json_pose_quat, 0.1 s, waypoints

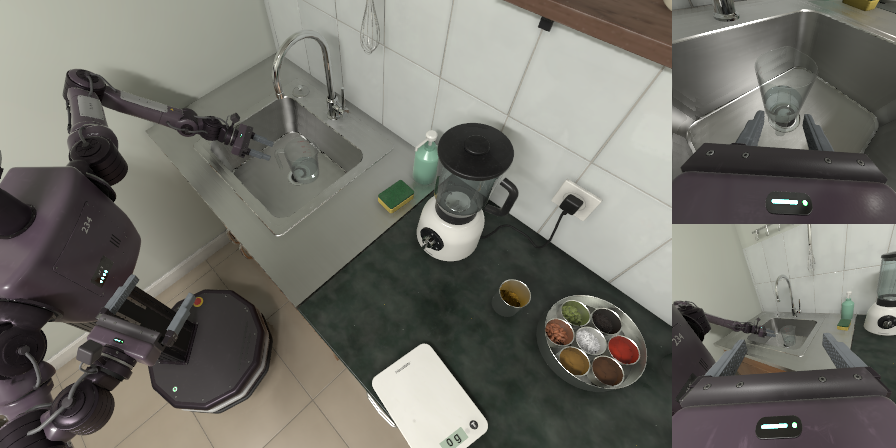R 350 -108 1227, 22 97 -14, 97 -23 -11, 110. L 356 562 869, 85 -2 -53, -2 -100 0, 55. Camera 756 -327 1850, -12 51 -85, 99 7 -10
{"right": {"position": [0.350, -0.108, 1.227], "rotation": [0.439, -0.614, -0.437, -0.489], "gripper": 0.110}, "left": {"position": [0.356, 0.562, 0.869], "rotation": [0.005, 0.875, -0.006, 0.484], "gripper": 0.055}}

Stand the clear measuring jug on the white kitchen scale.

{"right": {"position": [0.351, -0.107, 1.227]}, "left": {"position": [0.382, 0.562, 0.837], "rotation": [0.002, 0.875, 0.002, 0.484], "gripper": 0.052}}
